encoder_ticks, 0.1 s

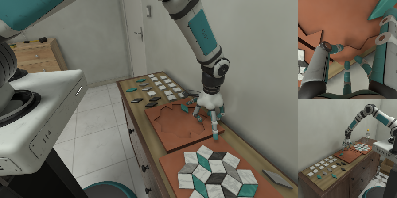R joints -20 55 87 2 32 5, 637 212 868, 8 5 -100, 97 21 9, 44, tips 0 -30 147, 110 -35 132, 18 24 147, -18 24 147, -112 -37 129. Torso joints 779. Base. Camera 381 -255 1315, 0 82 -57, 100 -5 -6
1825,2674,3041,2075,2417,2109,44,0,-30,147,110,-35,132,18,24,147,-18,24,147,-112,-37,129,779,0,0,2048

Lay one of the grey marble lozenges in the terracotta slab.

1883,2696,2994,2071,2456,2044,44,0,-30,147,112,-36,129,17,24,147,-18,24,147,-112,-37,129,779,0,0,2048
